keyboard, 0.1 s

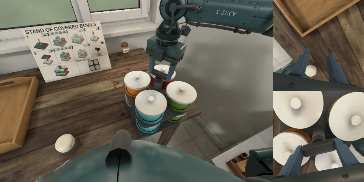R 88 264 330, 0 100 0, 78 0 -63, 63. L -465 240 215, 0 100 0, 39 0 92, 36. Base. Camera 487, 0 74 67, 100 0 0

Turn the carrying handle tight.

R> e4 x9
